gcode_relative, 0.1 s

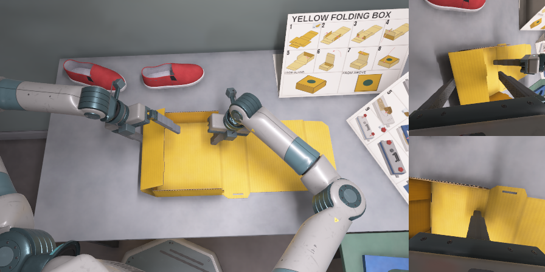R 586 17 16, -12 31 -94, 39 -86 -33, 0. L 505 173 114, 21 -46 -87, 35 -79 50, 128. Base. Camera 200 -139 1080, 34 17 -93, 39 -92 -3

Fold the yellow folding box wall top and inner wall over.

T1 G91 G1 X0.0 Y0.0 Z0.0 A0.0 B0.0 C0.0 S0.4
T2 G91 G1 X-1.5 Y1.9 Z-1.4 A-0.6 B-0.5 C0.1 S128.0
